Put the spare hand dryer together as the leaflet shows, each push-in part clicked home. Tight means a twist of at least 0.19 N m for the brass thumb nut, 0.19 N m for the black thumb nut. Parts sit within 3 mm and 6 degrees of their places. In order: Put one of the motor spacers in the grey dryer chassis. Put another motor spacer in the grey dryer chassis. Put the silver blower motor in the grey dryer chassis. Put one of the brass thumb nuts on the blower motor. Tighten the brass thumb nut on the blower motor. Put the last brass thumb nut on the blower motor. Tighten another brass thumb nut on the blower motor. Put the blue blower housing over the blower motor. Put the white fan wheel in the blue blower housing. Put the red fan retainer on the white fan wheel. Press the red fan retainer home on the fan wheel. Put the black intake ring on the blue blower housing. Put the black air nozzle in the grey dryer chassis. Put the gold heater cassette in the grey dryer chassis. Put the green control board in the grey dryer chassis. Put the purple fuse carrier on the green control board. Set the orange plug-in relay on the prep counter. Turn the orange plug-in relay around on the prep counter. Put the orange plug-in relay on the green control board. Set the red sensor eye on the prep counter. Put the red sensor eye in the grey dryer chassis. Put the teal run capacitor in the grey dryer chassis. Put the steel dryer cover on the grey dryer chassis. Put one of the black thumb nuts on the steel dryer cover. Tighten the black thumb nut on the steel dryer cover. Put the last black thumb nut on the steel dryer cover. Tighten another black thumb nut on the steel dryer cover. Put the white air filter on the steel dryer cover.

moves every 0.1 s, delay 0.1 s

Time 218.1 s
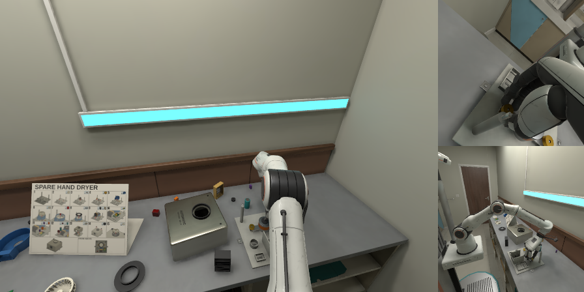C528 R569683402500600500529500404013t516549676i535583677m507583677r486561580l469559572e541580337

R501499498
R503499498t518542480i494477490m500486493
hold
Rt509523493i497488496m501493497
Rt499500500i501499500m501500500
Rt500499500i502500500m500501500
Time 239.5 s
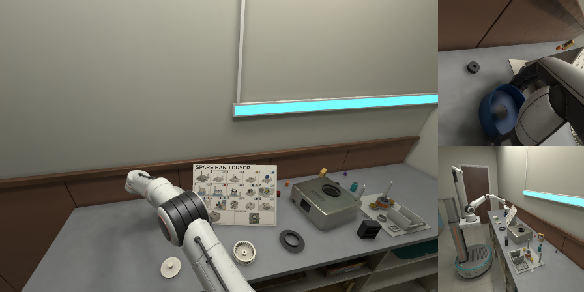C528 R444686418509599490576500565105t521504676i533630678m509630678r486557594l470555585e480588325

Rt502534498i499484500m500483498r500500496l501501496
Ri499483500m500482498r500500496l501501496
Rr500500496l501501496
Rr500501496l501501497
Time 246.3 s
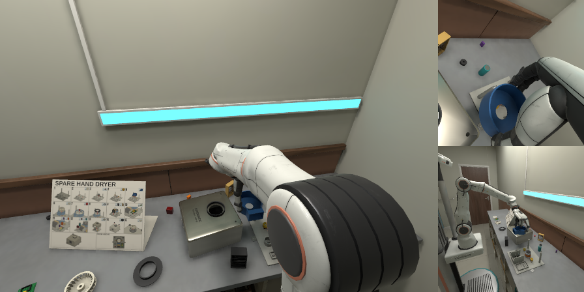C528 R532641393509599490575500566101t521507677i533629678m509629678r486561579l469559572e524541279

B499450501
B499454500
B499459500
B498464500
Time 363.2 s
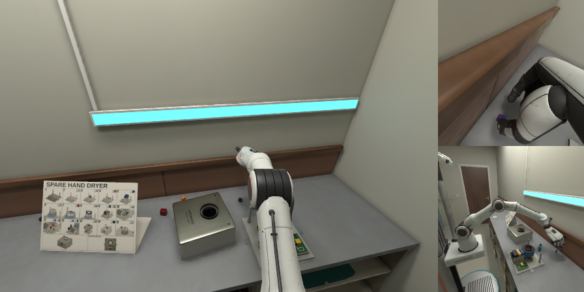C528 R559675470495596528593495536022t521536677i522597678m509562605r486557594l470555585e532580338

R500507498
hold
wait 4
R501498498
hold
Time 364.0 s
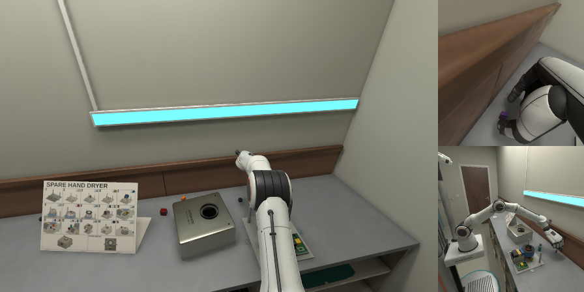C528 R559677470495596529593494536022t521536677i522597678m509562605r486557594l470555585e532581339

R501499499
hold
hold
R502505501500503500500
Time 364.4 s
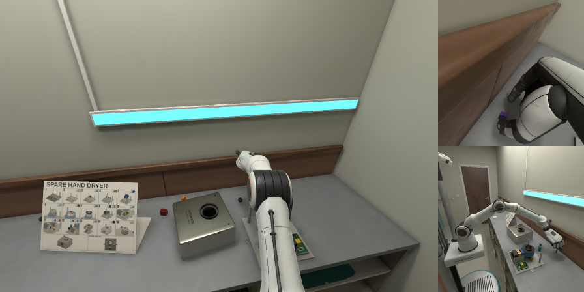C528 R560677470495596529593494536022t521536677i522597678m509562605r486557594l470555585e532581339

R504511502500505500500
R503514501500504500500
R501511500
R500509499
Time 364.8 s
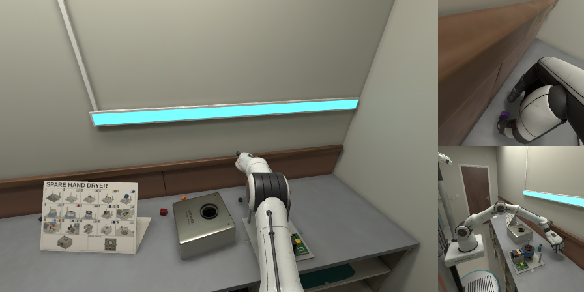C528 R561682471496596529595495531022t521536677i522597678m509562605r486557594l470555585e532585341

R500507499
R500504499
hold
hold
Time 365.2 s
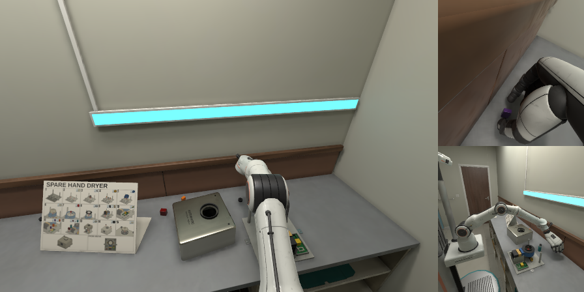C528 R561685471496596529595494531022t521536677i522597678m509562605r486557594l470555585e532586342

Rt500504500
Rt500506500i499497501
hold
Rt500505500i500496500
Rt500504500i500493500
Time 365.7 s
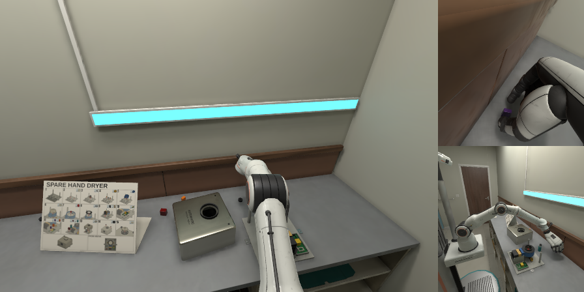C528 R561685471496596529595494531015t521542677i521595679m509562605r486557594l470555585e532586342

Rt500505500
Rt500505500i500494500
Rt500505500i501493500
Rt500505500i501493500
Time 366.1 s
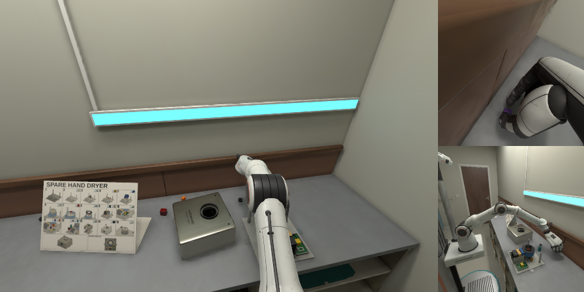C528 R561685471496596529595494531007t522547677i522589679m509562605r486557594l470555585e532586342

Rt500505500i501493500
Rt500505500i501493500
Rt500505500i501493500
Rt500504498i501494498
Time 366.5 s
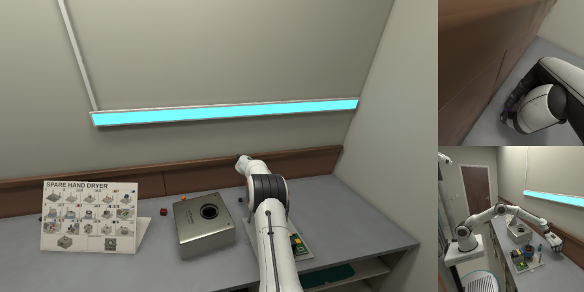C528 R561685471496596529595494531000t522553677i523580679m509562605r486557594l470555585e532586342

Rt501514495i502486494m500500496r500500497l500501497
Rt502523491i504478490m500499495r500500496l501501496
Rt502525490i504476490m500500495r500500496
Rt502525490m500500495r500500496l501501496
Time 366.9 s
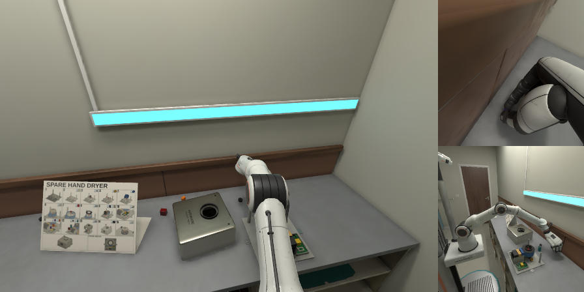C528 R561685471496596529595494531000t522554676i524578678m509561601r486557590l470556582e532586342

Rm500500496r500500496
Rm500500496r500501496l501501497
Rt503524491m500500496r500501496l500501497
hold
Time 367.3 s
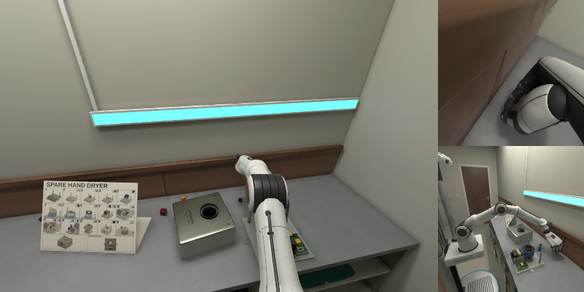C528 R561685471496596529595494531000t522555676i523578678m509562597r486557586l470557578e532586342

R500498499m500500496r500501496l500501497
R500492499
R500485499m500501497r499501497l500501497
R500473498
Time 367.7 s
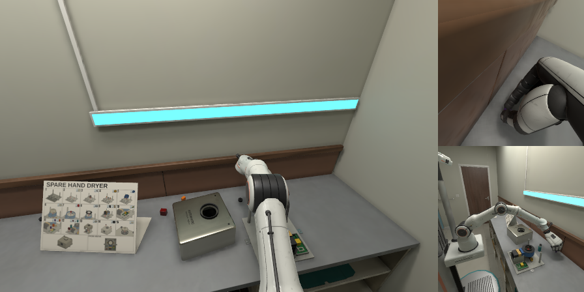C528 R561683471496596529595494531000t522555676i523578678m509562592r486559582l469558574e532585341

R501464494m500502498r499502498
R504459482
R506460469
R507461462
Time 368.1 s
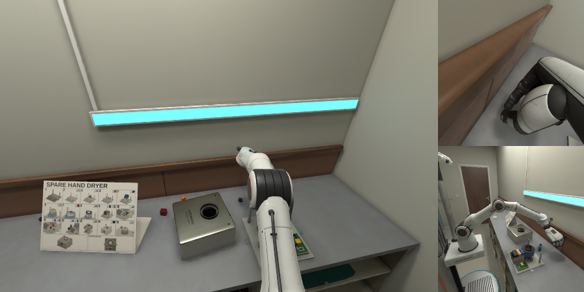C528 R562668466497596529595494531000t522555676i523578678m509564590r485560580l469559572e532572332

R508463460499499500500
R510467458498496500500
R511471455498493500500
R512477453497489500500
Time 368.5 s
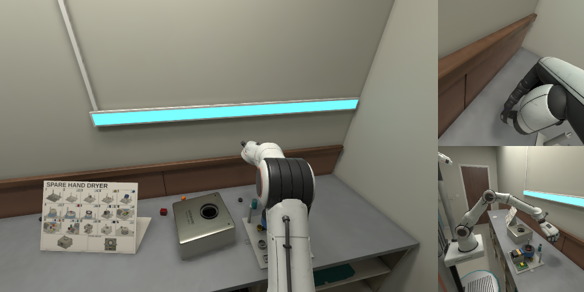C528 R565654451496596529594494533000t522555676i523578678m509565590r485560580l469559572e534559320

R513483453497485499500
R514490457497483499500
R513495461497483500500
R512498464498483500500
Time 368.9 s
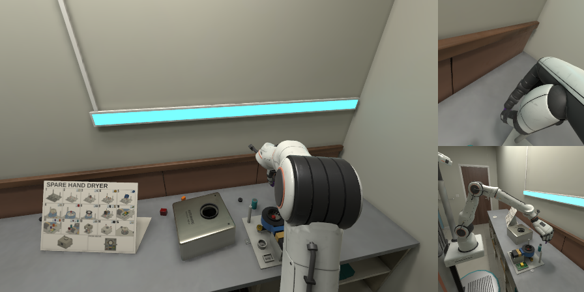C528 R570647431492596525585493552000t522555676i523578678m509565590r485560580l469559572e536547300

R510499467498484500500
R509500472498486500500
R508500476499488500500
R507499480499490501500
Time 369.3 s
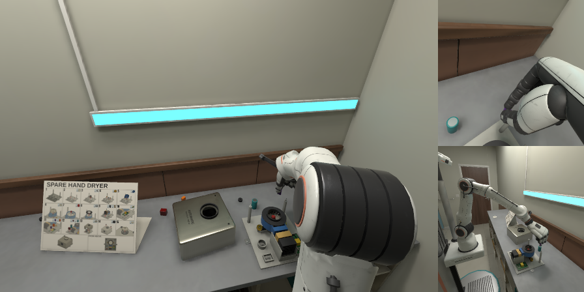C528 R574646417487597520570495571000t522555676i523578678m509565590r485560580l469559572e537543287

R506499482499491501500
R505500483499492500500
R505499483500492500500
R506499482499491501500
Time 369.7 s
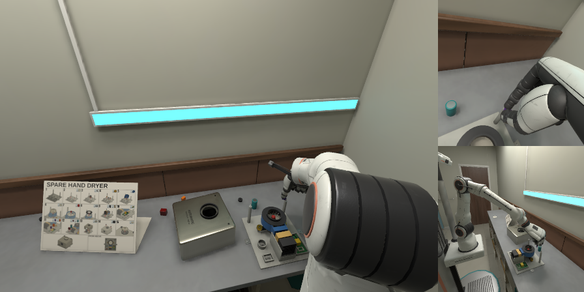C528 R577646409484597517559495581000t522555676i523578678m509565590r485560580l469559572e537541282

R506499482499491501500
R506500480500490501500
R507500478500489501500
R508499476500487501500
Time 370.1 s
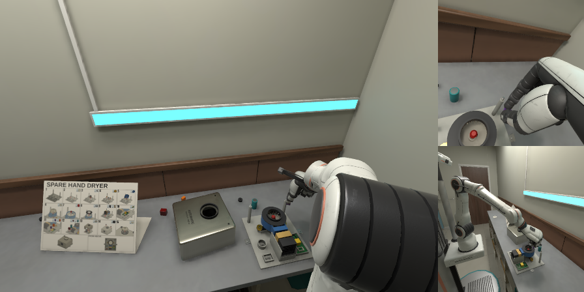C528 R579646401481597515547496588000t522555676i523578678m509565590r485560580l469559572e538541278

R509500473500486501500
R510501469500484501500
R511502466500482502500
R511508465500482503500
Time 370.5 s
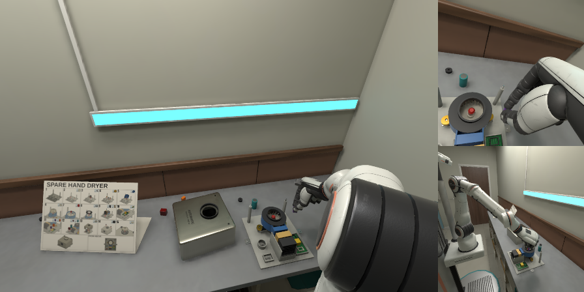C528 R583646389478597511528495596000t522555676i523578678m509565590r485560580l469559572e538540275

R511516466500482503500
R509530470500484503500
R507541476500488502500
R503549485499493502500
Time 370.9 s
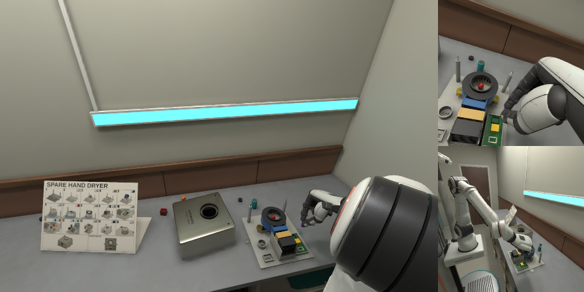C528 R587653375473596507503494600000t522555676i523578678m509565590r485560580l469559572e544541277

R500547494499497501500
R499537498
R499524499
R499511499
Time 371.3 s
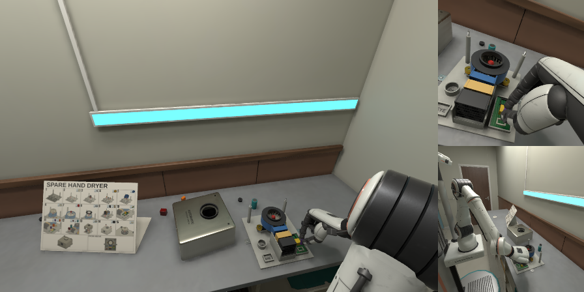C528 R588674371470595504496494600000t522555676i523578678m509565590r485560580l469559572e556546286

R499503499
hold
hold
hold
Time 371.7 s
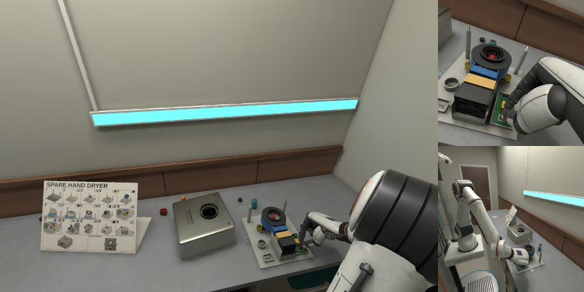C528 R588676371471596504496494600000t522555676i523578678m509565590r485560580l469559572e557546287

hold
hold
R499500500
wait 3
R499501500500498498500
R499504500501496496500
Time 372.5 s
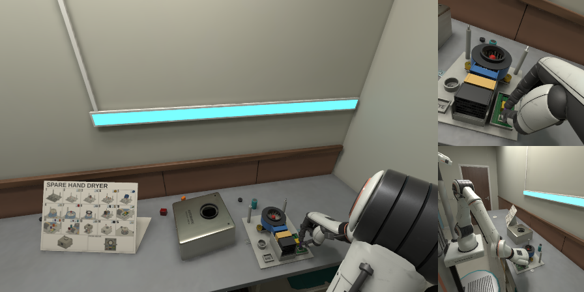C528 R588676371472596504495494600000t522555676i523578678m509565590r485560580l469559572e557546287

R499504500501495496500
R499503499500496497500
hold
hold
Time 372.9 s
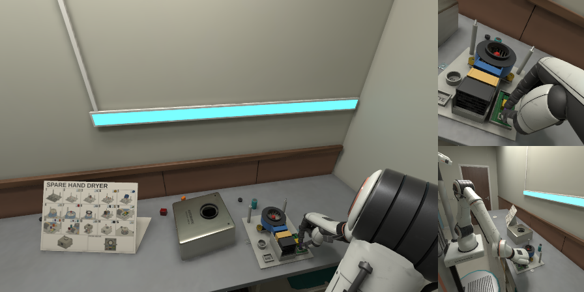C528 R588678371476597503489494599000t522555676i523578678m509565590r485560580l469559572e557547288

hold
R499502499
R499505499500501501500
R499506499
R500504499
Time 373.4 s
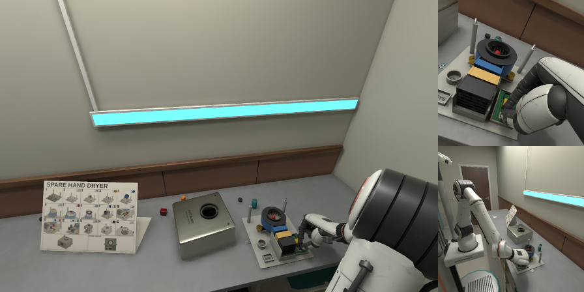C528 R588679371475597503490494599000t522555676i523578678m509565590r485560580l469559572e558547288

R500503499
R500503499500500500500
hold
hold
R499505499t504536484i507464482m500499500r500501500
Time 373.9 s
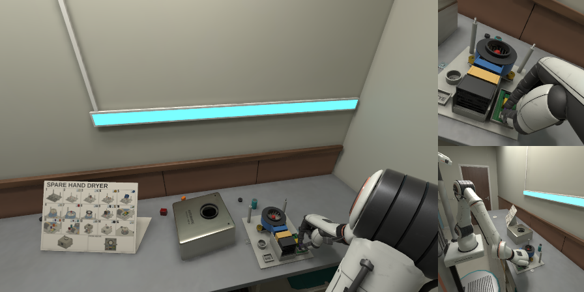C528 R588680371475597504490494599000t522555676i523578678m509565590r485560580l469559572e558547289

R499508499t506545478i509456476
R499511499t506545477i509455475
R500512499t506545477i509455474
R499514498t505545477m500500499
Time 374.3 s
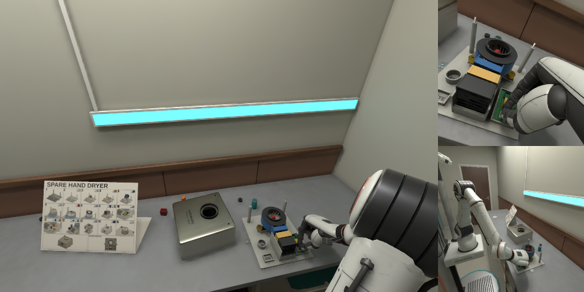C528 R588681371475597504490493599000t522556676i523578678m509564590r486561580l469559572e559548289

R499514498
R498514498
R498514498
hold
hold
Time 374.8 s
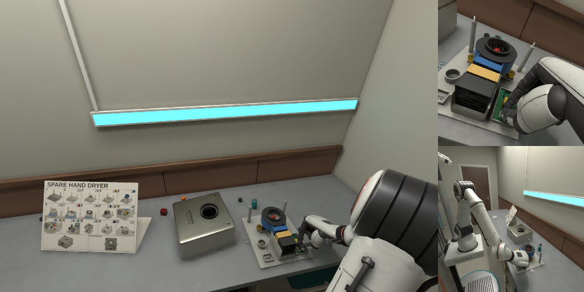C528 R589681372474597505491493599000t523556676i524578678m509564589r486561580l469559572e560548290

R498510498
R498506498
R498502498
R498499498
R499499499
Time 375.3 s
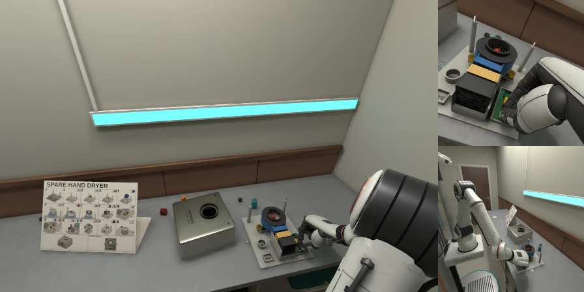C528 R588681371475597504490493599000t522556676i523578678m509564589r486561580l469559572e559548289

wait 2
Rt502524491i504475490
Rt501500500i500499500
Rt500499500i500501500
Rt500499500i500501500
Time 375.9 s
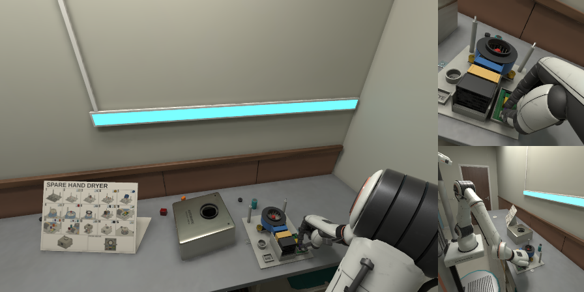C528 R588681371475597504490494599000t522554676i523580679m509564589r486561580l469559572e559548289

R499500499t500499499i500501499
Rt500498499i500502499
Rt500494500i499506499m500499506r500499502l501498504
Ri499506500r500497509l500498504
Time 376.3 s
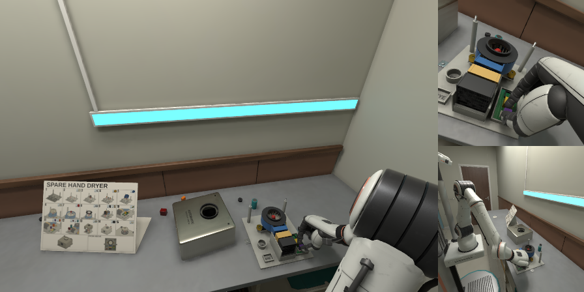C528 R588681371475597503490494599001t521551676i523582677m509563591r486560580l469558573e559548289

Rt500497501i499507501m499499511r500499507l501498508
Ri499506501m499500506r500499503
Ri499506501m500501505r500500503l500500504
Ri499506501m500500503l500500502
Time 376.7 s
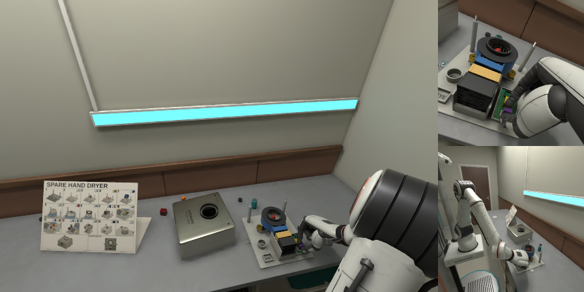C528 R588681371475597503490494599004t521547676i523584677m509563600r486558588l469556581e559548289

Ri498506502m500500503r500500503l500500502
Ri498506502m500500503r500500503l501500502
Rm500500503r500500503
R500498501r500499502l501499501
R500494501i499507502r500499502l501499501
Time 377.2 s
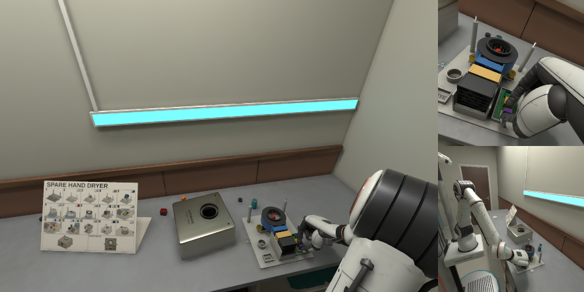C528 R588681371475597503490494599004t521548677i522585677m509562604r486558592l469556583e559548289

R500490500i499506502
R499488500i500498500
R499490500i501495499
hold
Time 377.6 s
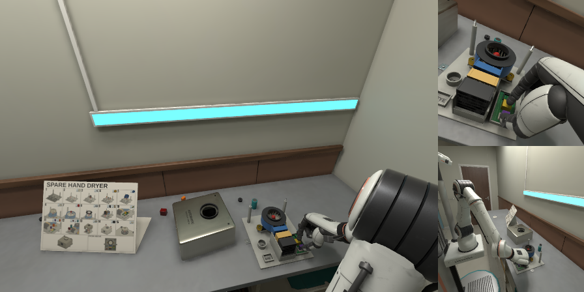C528 R588677371475597504490494599007t521548677i522589679m509562605r486557594l470555584e556546287

R500498499
hold
hold
R499493500t500494500i499505500
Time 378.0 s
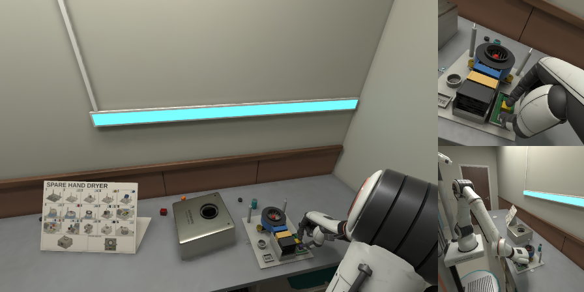C528 R588676371475597503490494599005t521548677i522586678m509562605r486557594l470555584e556546287

R499485500t500489500i499511500
R498472500t500490500
R496463501t500494500
R491456505500501500500
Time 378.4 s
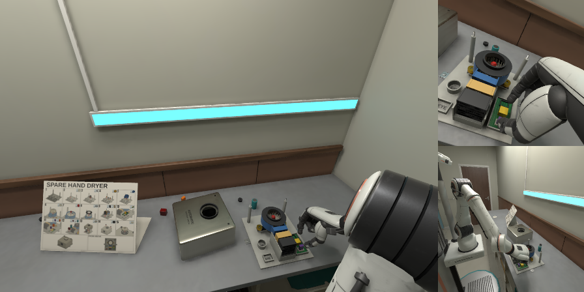C528 R588667371475597504490494599020t521537677i522596678m509562605r486557594l470555585e552544284

R484453508500503500500
R475456513499504500500
R467464517499505500500
R460475521499506499500
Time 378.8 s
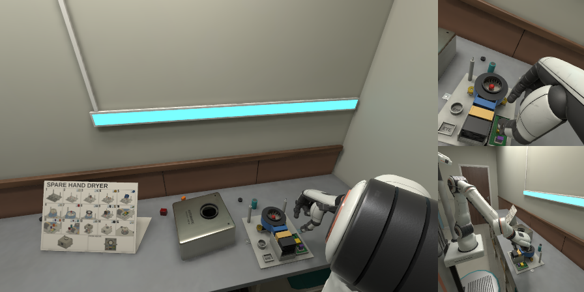C528 R579648376476597504495494600022t521536677i522597678m509562605r486557594l470555585e541541275

R456485522500507499500
R453495523500508500500
R453501524500508500500
R453504524501508500500
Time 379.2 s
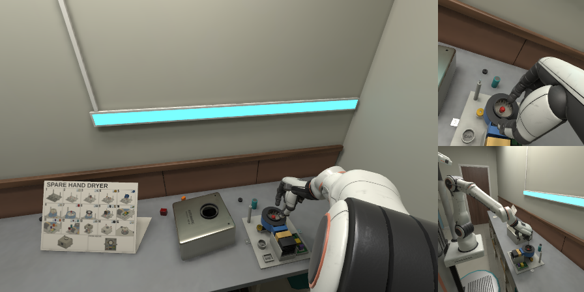C528 R560643386477597505506496600022t521536677i522597678m509562605r486557594l470555585e532539268

R454505523501508500500
R456506521501507500500
R460506520501506500500
R465505517501506500500
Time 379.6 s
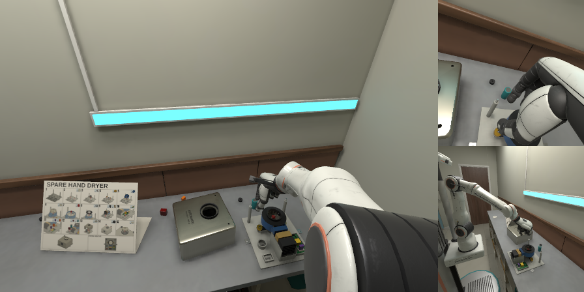C528 R539645397479597508518496598022t521536677i522597678m509562605r486557594l470555585e531539268

R469504516501505500500
R471503514500505500500
R473504514500505500500
R473503513501504500500
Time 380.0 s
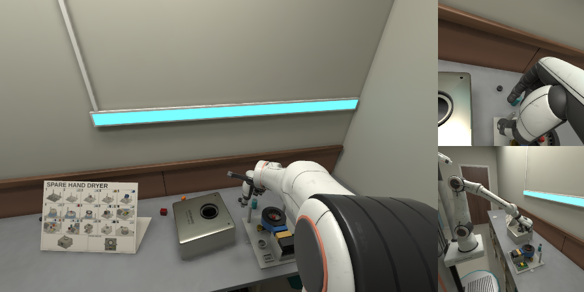C528 R526647404481598509526496596022t521536677i522597678m509562605r486557594l470555585e531540273

R473503513501504501500
R471503514500505501500
R469505515500506500500
R464505518500506500500
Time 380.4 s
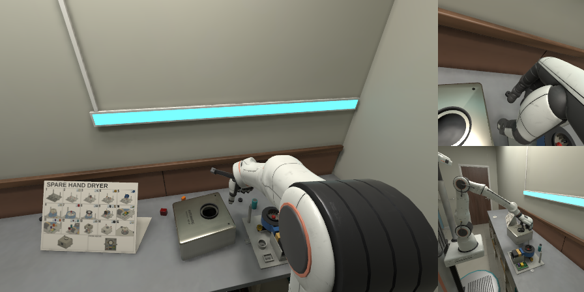C528 R513649410481598510533497594022t521536677i522597678m509562605r486557594l470555585e529541280

R459505521500507500500
R456505523501508500500
R454505523501508500500
R454506523501507500500
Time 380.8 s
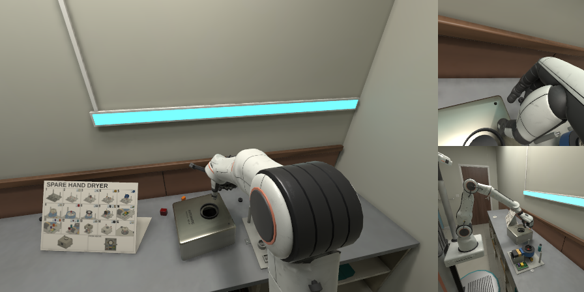C528 R496651419483598512542497591022t521536677i522597678m509562605r486557594l470555585e524543289

R454506523501507500500
R455505523501508501500
R454505523501508501500
R455506523500507500500
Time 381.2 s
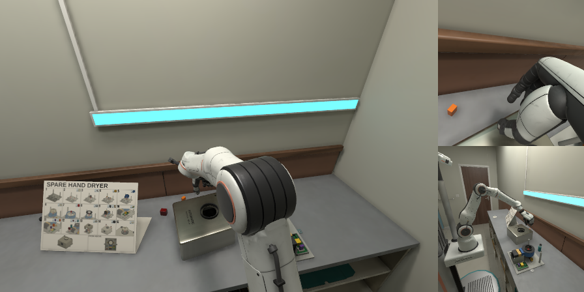C528 R476654430484598514553497585022t521536677i522597678m509562605r486557594l470555585e514550303

R455508523500507500500
R458516522501507500500
R463525519502506501500
R474535513501504501500
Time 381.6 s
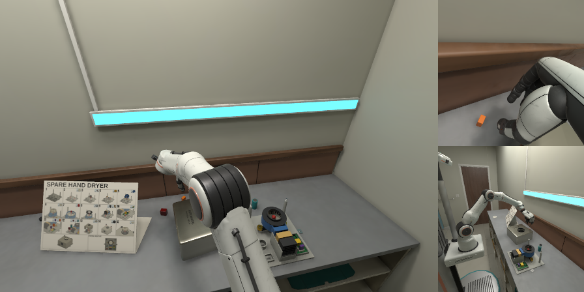C528 R455662441486598515563497578022t521536677i522597678m509562605r486557594l470555585e498567319

R484539508501502501500
R494533504501501501500
R500522501
R502510499
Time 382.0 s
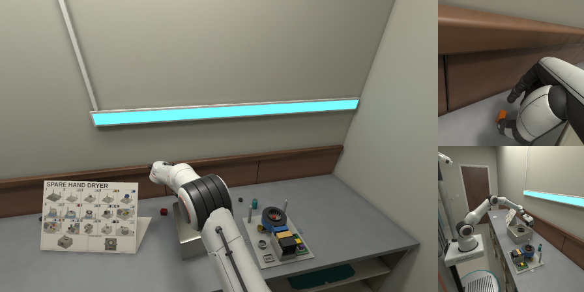C528 R450676444486598516565497576022t521536677i522597678m509562605r486557594l470555584e493576324

hold
hold
hold
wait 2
R503499499
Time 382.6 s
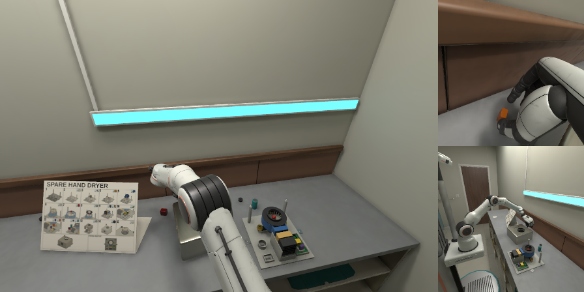C528 R450677444486598516565497576022t521536677i522597678m509562605r486557594l470555584e492576325

hold
R503498499
hold
hold
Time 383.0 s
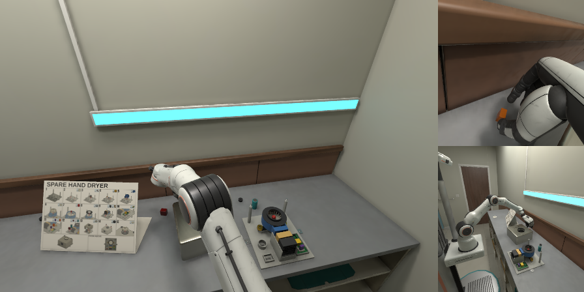C528 R451677443486598516565497576022t521536677i522597678m509562605r486557594l470555585e493575324

hold
R501506502500501500500
R501512504500503500500
R501515503
R501512501
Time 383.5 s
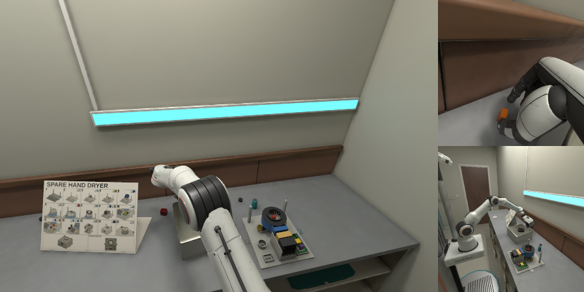C528 R451681445487598516567497574022t521536677i522597678m509562605r486557594l470555585e492579326

R501510499
R501507499
hold
hold
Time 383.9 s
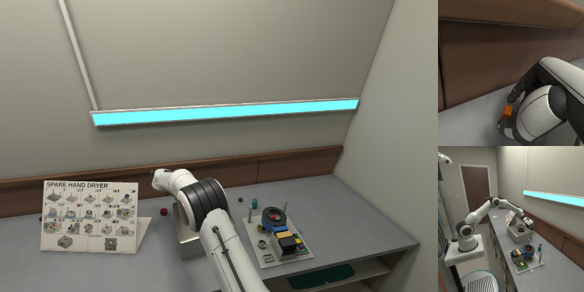C528 R451685445487598516567497574022t521536677i522597678m509562605r486557594l470555585e491580327

hold
Rt500505500i500494500
hold
Rt500505500i500493499
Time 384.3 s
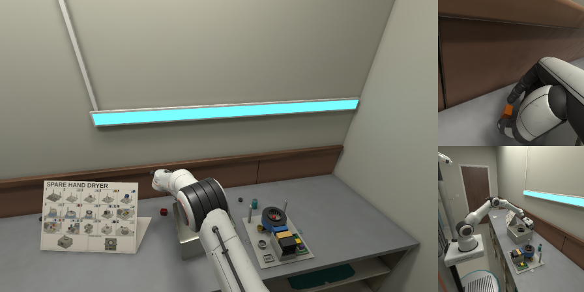C528 R451685445487598516567497574018t521539677i522594679m509562605r486557594l470555584e491580327

Rt500504500i500493499
Rt500504500i500494500
Rt500504500
Rt500504500i501495500
